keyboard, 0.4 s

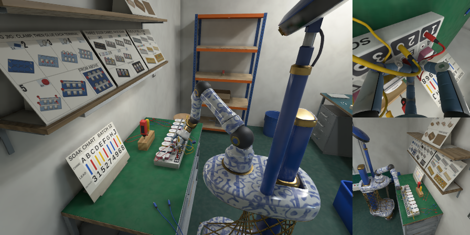R -16 764 1086, -59 69 -42, -55 -72 -42, 1, tips 0 -8 130, 8 3 133, -9 3 133. Base. Camera 837, 0 43 90, 100 0 0

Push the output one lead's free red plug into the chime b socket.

> a1 f6 x1 thumb 0 1 0
